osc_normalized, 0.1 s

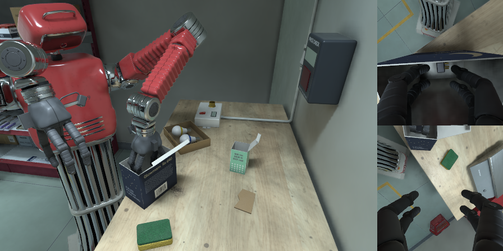R 521 -29 273, 28 11 -95, 89 35 30, 84, tips 18 -50 147, 18 50 147, -18 50 147, -18 -51 146. L 422 181 95, -7 -2 -100, -28 96 0, 41, tips 18 29 147, 18 -28 147, -18 -28 147, -18 29 147. Camera 1045 11 606, -77 41 -48, 48 88 -2

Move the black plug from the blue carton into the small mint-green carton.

[0.000, 0.000, 0.000, 0.000, 0.000, 0.000, -0.34, 0.000, 0.000, 0.000, 0.000, 0.000, 0.000, 0.000, 0.000, 0.000, 0.000, 0.000, 0.000, 0.004, 0.002, -0.107, 0.000, 0.000, 0.000, 0.34, 0.000, 0.000, 0.000, 0.000, 0.000, 0.000, 0.000, 0.000, 0.000, 0.000, 0.000, 0.000]
